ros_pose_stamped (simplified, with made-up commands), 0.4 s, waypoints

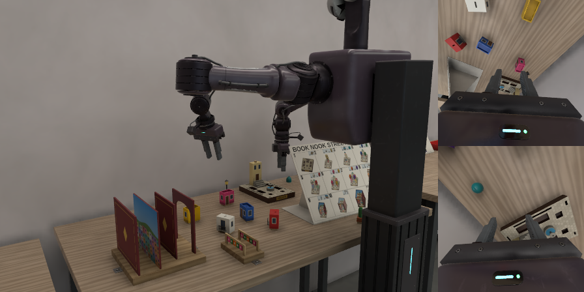R 573 -170 101, 0 1 -100, -89 46 1, 59. L 430 293 245, 10 -29 -95, 94 34 0, 38. Base. Camera -687 969 532, 83 -52 -19, -53 -85 -2
right_pose: {position: {x: 0.5733, y: -0.1699, z: 0.1008}, orientation: {x: -0.521, y: 0.854, z: 0.005, w: 0.002}}
right_gripper: {position: 0.0592}
left_pose: {position: {x: 0.4298, y: 0.2933, z: 0.2452}, orientation: {x: 0.568, y: 0.808, z: -0.092, w: 0.128}}
left_gripper: {position: 0.0375}
base: {forward: 0.0000, left: 0.0000, turn_left: 0.000}

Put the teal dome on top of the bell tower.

right_pose: {position: {x: 0.6027, y: -0.2357, z: 0.0908}, orientation: {x: -0.742, y: 0.671, z: 0.002, w: 0.000}}
left_pose: {position: {x: 0.4292, y: 0.2928, z: 0.2442}, orientation: {x: 0.568, y: 0.808, z: -0.092, w: 0.127}}
base: {forward: -0.0005, left: -0.0001, turn_left: 0.000}
